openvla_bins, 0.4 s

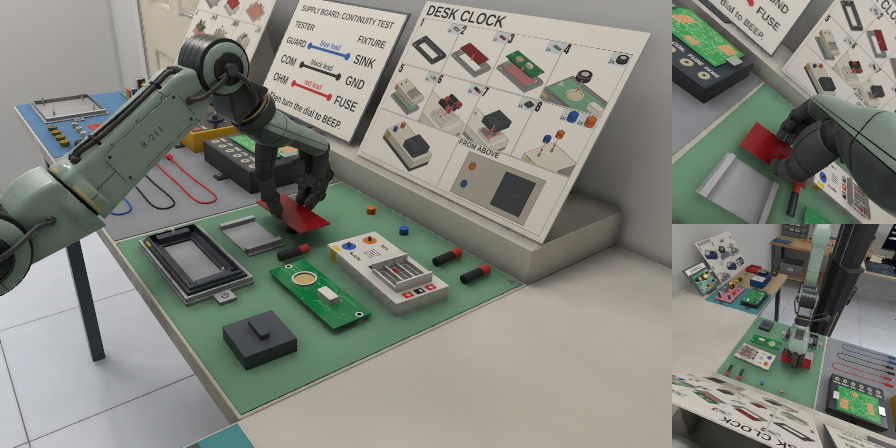R -70 -37 924, -1 89 45, 79 -28 55, 35, tips 19 29 149, 30 82 150, 8 84 150, -14 50 69. Base. Camera 439, 0 -89 -45

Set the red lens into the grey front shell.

74 147 90 128 130 129 45 128 128 128 128 128 128 128 128 128 128 128 128 128 128 128
